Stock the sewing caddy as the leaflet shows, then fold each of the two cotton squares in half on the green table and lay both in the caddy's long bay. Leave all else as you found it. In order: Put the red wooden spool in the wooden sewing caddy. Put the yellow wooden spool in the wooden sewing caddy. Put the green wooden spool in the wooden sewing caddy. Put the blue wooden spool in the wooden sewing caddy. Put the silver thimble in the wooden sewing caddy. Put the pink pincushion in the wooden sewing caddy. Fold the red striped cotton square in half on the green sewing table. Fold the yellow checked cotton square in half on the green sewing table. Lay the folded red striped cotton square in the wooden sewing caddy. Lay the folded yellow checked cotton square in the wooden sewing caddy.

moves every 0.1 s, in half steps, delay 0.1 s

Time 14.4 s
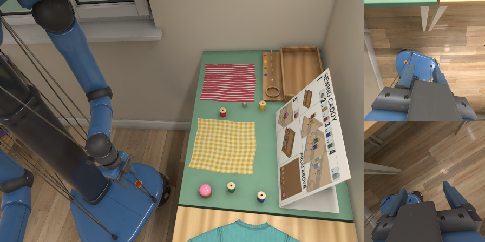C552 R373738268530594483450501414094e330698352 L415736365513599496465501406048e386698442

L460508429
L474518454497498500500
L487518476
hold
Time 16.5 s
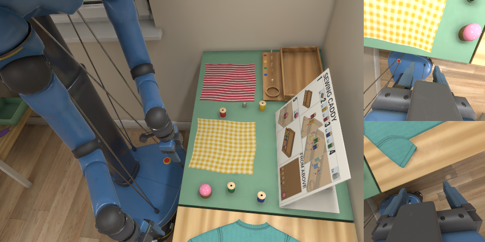C552 R446739308532594489466500406094e389698383 L463739394515599498485500401048e431697470

B532556529
B530553528
B528549526
B525544524
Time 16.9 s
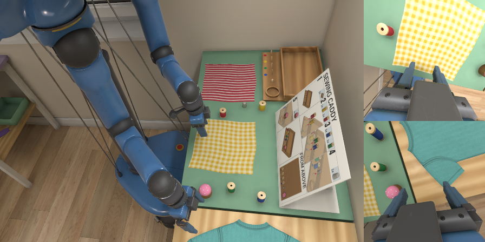C552 R476739330533594492474500403094e416698403 L486739417515599499494500400048e449697493

B522538521
B518532517
B515525513
B510517509
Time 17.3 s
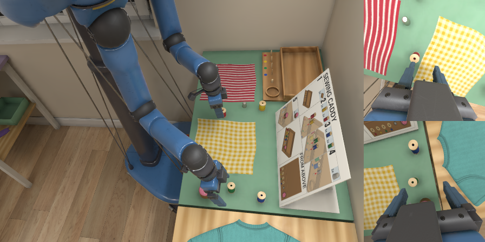C552 R500739351533594494481500402094e434698418 L504739439515599500501500400048e461697510

B506509505
hold
hold
hold
